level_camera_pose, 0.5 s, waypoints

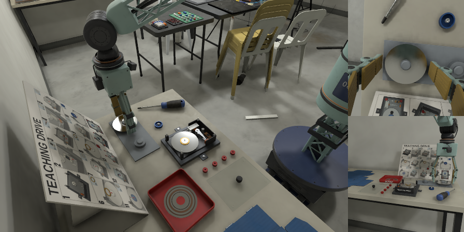R -205 546 572, 0 100 0, 55 0 -84, 108. Base. Camera 1360, -2 68 73, 100 3 0
R449636393500600500555500416108 B500500500

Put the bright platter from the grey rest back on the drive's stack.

R449636393500600500555500416084
